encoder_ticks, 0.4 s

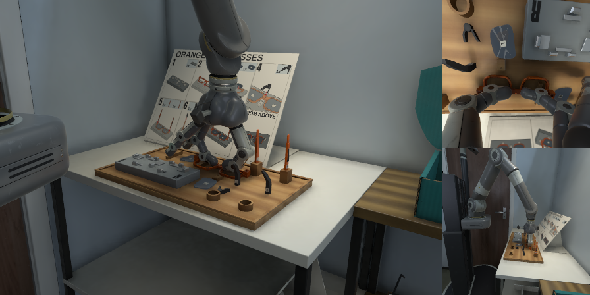R joints 43 31 15 119 -16 35 -105, 479 -214 24, 6 5 -100, 30 95 6, 15, tips 0 -21 159, 30 124 157, 0 18 161, -30 124 157. Torso joints 734. Camera -272 -459 305, 91 29 -29, 31 -95 1
2533,2395,2221,3404,1865,2443,857,15,0,-21,159,30,124,157,0,18,161,-30,124,157,734

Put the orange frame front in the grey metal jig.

2534,2392,2222,3404,1865,2447,856,1,0,-19,156,30,116,164,0,13,158,-30,116,164,734
